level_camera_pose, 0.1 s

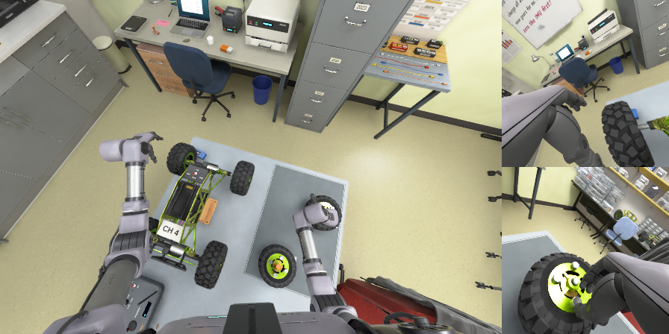R 371 897 82, 0 100 0, 100 0 -4, 25, tips 14 27 124, 22 66 125, 5 67 126, -11 40 64, -27 37 58. L -440 700 361, 0 100 0, 4 0 -100, 96, tips 15 12 123, 26 -105 124, 5 -106 125, -16 -106 122, -40 -102 103. Base. Camera 1773, 0 93 36, 100 0 0
R593724270500600500600500496025t500500500i500500500m500500500r500500500l500500500 L390675340500600500504500400096t500500500i500500500m500500500r500500500l500500500 B500500500

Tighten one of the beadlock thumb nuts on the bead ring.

R599724268500600500597500525025t501500500m500501500r500500501l500500501
